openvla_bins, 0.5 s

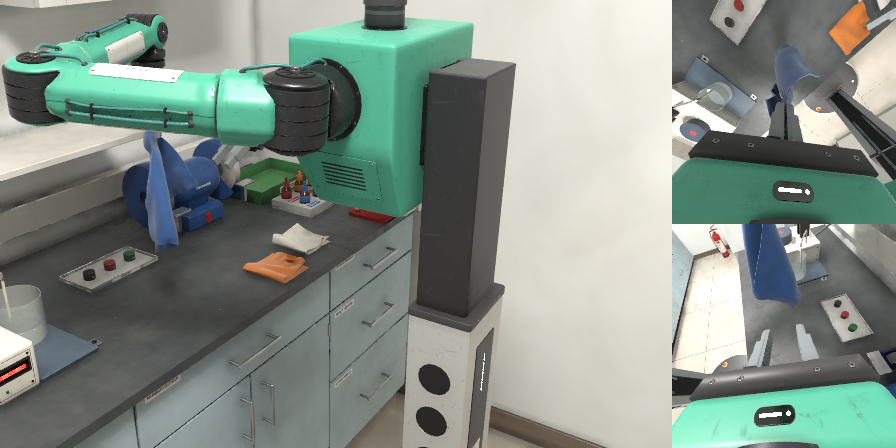R -270 -151 1705, -56 74 -37, -75 -26 60, 36. L -386 -196 1513, 0 92 39, 100 0 1, 2. Base. Camera 832, 1 -92 -39

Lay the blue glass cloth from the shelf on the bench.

124 126 117 128 140 132 83 132 129 126 128 71 104 0 128 128 128
